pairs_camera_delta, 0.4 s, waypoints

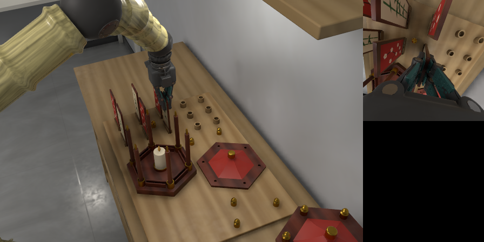R -58 -65 1380, 5 76 64, 93 -27 24, 5. Base. Camera 974, -5 -76 -65

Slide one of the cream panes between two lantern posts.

position x=+0 y=-4 z=-4 rotation rx=+0.0 ry=-0.2 rz=-0.1 grip=-5 | base forward=+0 left=+0 turn_left=+0.0
